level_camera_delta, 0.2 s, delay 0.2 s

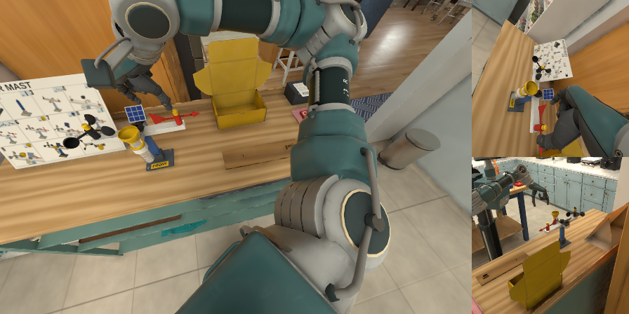R -200 235 314, 6 97 24, -96 -1 27, 46, tips 14 5 124, 15 88 126, 6 44 74, -10 40 66, -22 40 58. Base. Head -44 56. Camera 560, 0 83 56, 100 0 0

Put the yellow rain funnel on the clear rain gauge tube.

R530488506500500499501t500500500i500501500m500500501r500500500l500500501 B500500500 E501500
